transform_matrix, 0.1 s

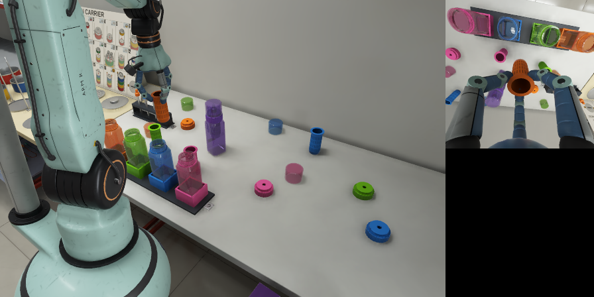R 310 135 262, 1 0 -100, 37 93 0, 31, tips 0 -22 146, 22 12 146, -21 11 146. Base. Camera -244 -507 671, 64 49 -59, 58 -81 -5
matrix: -0.930 0.368 0.008 0.310 0.368 0.930 -0.003 0.135 -0.009 0.000 -1.000 0.262; gripper: 0.031; thumb: 0.000 -0.022 0.146; index: 0.022 0.012 0.146; middle: -0.021 0.011 0.146
base: 0.000 0.000 0.000

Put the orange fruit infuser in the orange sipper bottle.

matrix: -0.918 0.397 -0.006 0.289 0.397 0.918 0.004 0.187 0.007 0.001 -1.000 0.268; gripper: 0.016; thumb: 0.000 -0.011 0.141; index: 0.005 0.003 0.138; middle: -0.005 0.004 0.139
